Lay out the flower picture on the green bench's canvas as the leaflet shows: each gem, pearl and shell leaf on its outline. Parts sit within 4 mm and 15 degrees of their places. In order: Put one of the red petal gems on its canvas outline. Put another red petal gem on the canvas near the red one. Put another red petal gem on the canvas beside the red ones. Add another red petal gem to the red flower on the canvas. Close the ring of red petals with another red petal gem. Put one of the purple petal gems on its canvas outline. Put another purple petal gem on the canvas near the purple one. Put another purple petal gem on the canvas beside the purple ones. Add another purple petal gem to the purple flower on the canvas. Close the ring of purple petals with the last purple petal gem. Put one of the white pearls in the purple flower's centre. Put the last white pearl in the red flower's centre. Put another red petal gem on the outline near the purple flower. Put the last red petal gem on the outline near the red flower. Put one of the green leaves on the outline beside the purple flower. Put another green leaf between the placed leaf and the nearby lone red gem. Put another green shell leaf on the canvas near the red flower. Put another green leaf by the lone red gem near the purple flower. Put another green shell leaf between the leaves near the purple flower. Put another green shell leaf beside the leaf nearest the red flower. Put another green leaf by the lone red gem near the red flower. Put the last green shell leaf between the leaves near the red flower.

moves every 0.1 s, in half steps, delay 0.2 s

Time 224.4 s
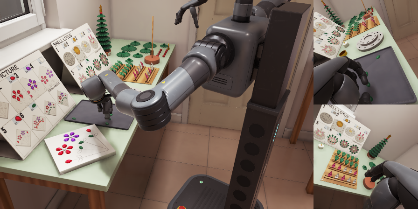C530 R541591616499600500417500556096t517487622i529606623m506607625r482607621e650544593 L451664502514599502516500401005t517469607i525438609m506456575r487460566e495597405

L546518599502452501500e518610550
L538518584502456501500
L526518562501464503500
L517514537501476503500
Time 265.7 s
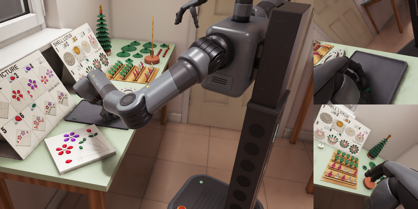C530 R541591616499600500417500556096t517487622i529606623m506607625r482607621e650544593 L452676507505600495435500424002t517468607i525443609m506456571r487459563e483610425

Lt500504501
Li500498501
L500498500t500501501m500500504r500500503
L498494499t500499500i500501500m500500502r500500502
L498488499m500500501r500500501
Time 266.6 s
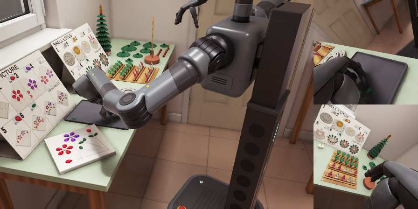C530 R541591616499600500417500556096t517487622i529606623m506607625r482607621e650544593 L452673507505600495435500424008t517472607i525439609m506456573r487459565e483609424

L498482499498494496500
hold
L500500500
Lt500500501
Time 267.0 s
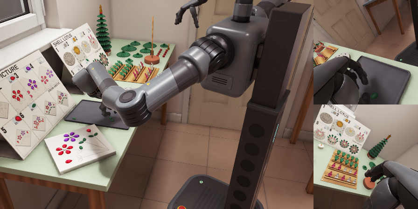C530 R541591616499600500417500556096t517487622i529606623m506607625r482607621e650544593 L452667507506600495437500423007t517470607i525438609m506456575r487459566e482607423

hold
hold
L501500498498496499500
L501500498499494497500
L501500498499494497500
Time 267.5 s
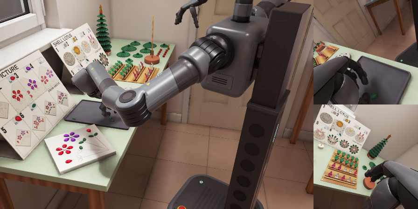C530 R541591616499600500417500556096t517487622i529606623m506607625r482607621e650544593 L452667507507600494437500422007t517470608i525438609m506456575r487459566e482607423

L498500499499494497500
L498500499499494497500
L500500500499494497500
L501504498499494497500
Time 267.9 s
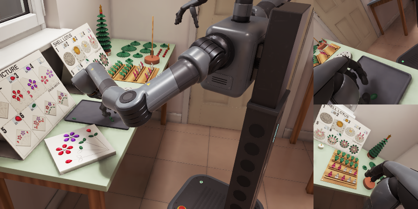C530 R541591616499600500417500556096t517487622i529606623m506607625r482607621e650544593 L452667507509599494441501420007t517470608i525438609m506456575r487459566e483607423

L501508498499494497500
L500514500498494499500
L500516500498496499500
L500512500
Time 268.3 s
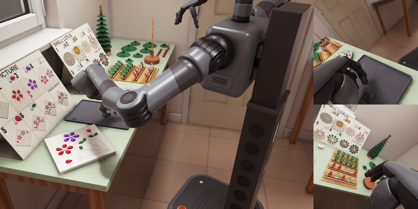C530 R541591616499600500417500556096t517487622i529606623m506607625r482607621e650544593 L452668507512599494444502417007t517470608i525438609m506456575r487459566e483607422

hold
hold
hold
L500512500500502500500
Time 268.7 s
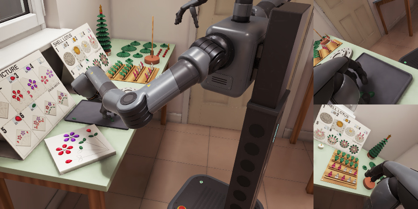C530 R541591616499600500417500556096t517487622i529606623m506607625r482607621e650544593 L452670507512599494446501416007t517470608i525438609m506456575r487459566e483608423

L500524500
L500526500500502500500
L500518500500502500500
L502512501
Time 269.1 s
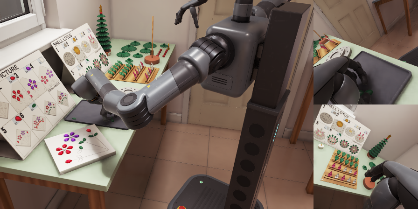C530 R541591616499600500417500556096t517487622i529606623m506607625r482607621e650544593 L452674507512599493445501416007t517470608i525438609m506456575r487459566e483609424

L500508500
hold
hold
hold
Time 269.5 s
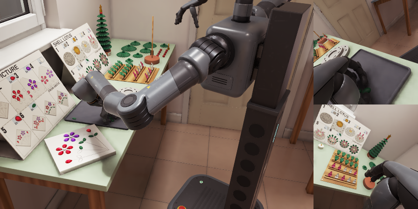C530 R541591616499600500417500556096t517487622i529606623m506607625r482607621e650544593 L452676507512599493444501417006t518470607i525438609m506456575r487459566e484610424

Lt500496500i500505500
hold
Li500505500
Lt500497500i500505500
Li500505500
Lt500502501i500501500
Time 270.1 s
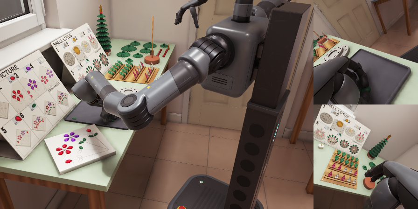C530 R541591616499600500417500556096t517487622i529606623m506607625r482607621e650544593 L452676507512599493444501417001t518467607i525442609m506456575r487459566e484610424

Lt500500499i500501499m500500499r500500499
Lm500500497r500500498
Lt500498500i500502499r500500497
Lm500500497
hold
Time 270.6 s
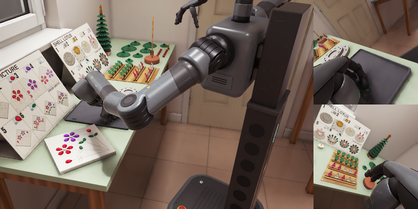C530 R541591616499600500417500556096t517487622i529606623m506607625r482607621e650544593 L452676507512599493444501417001t518467607i525444609m506456574r487459565e484611424

Lr500500499
Lm500500499
L500510500
L500520500
L501524498
L500522493
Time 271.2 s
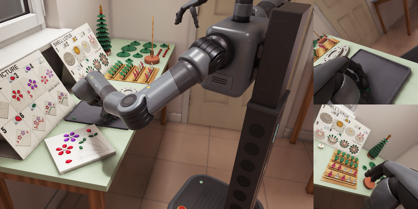C530 R541591616499600500417500556096t517487622i529606623m506607625r482607621e650544593 L452676507512599493444501417000t518467607i525444609m506456570r487459563e484611425

L499522490
L499522487
L497522486
L499522487
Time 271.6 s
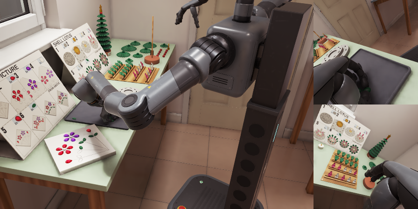C530 R542591616499600500417499556096t517487622i529606623m506607625r482607621e650544593 L452676507512599494444501417001t518467606i525444608m506456570r487459563e484611425

hold
hold
R494500498 L499518487
L499514487
L499510490
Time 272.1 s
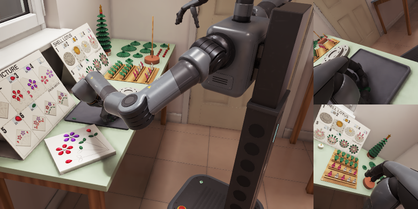C530 R542591617499600500417499556096t517487622i529606623m506607625r482607621e650544592 L452676506512599494444502417000t518466606i525443608m506456570r487459563e484611424

R497498498 L501506491
L500502493
L500498496
R500500500 L501496498
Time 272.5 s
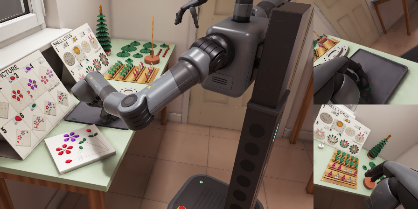C530 R541591616499600500417500556096t517487622i529606623m506607625r482607621e650544593 L452676505512599493444501417000t518466607i525443609m506456570r487459563e484610424

L500492500
hold
hold
Lt500499500i500502500
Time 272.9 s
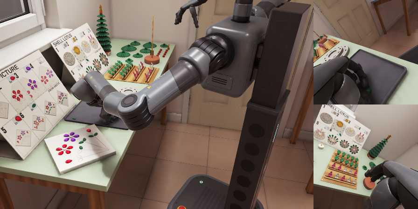C530 R541591616499600500417500556096t517487622i529606623m506607625r482607621e650544593 L452675505512599493444501417000t518466607i525446609m506456570r487459563e484610423

Lt500498500m500500505r500500504
L500498500t500495500i500503500
hold
L500496500t500495500r500500501
L500494500t500496500i500501500
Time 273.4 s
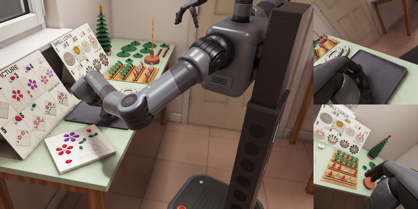C530 R541591616499600500417500556096t517487622i529606623m506607625r482607621e650544593 L452674505512599493444501417000t518463607i524448608m506456575r487459566e484610423

L500494500t500499499m500500499
Lt500499499i500502499m500500497r500500498
Li500503499r500500497
hold
